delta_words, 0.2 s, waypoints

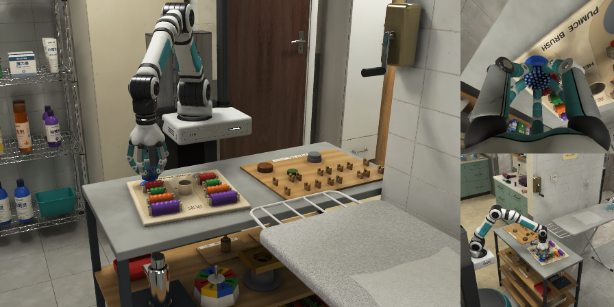R -246 540 1338, 0 100 0, 35 0 -94, 37, tips 0 -27 145, 26 -9 145, 15 22 146, -15 22 146, -25 -8 146. Base. Camera 598, 0 34 94, 100 0 0

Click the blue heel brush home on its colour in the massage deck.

R down 25 tipaway 0 close 15t500536474i455517461m474458459r528463459l544514460 B499500500
